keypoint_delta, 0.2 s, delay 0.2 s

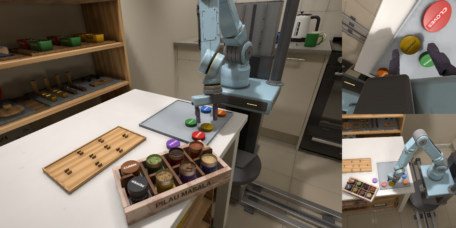R 147 345 632, 6 97 -23, -97 0 -25, 55. Base. Camera 400, -2 46 89, 100 3 0

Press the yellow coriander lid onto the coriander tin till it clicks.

R500501501501500502501500500 B500500500
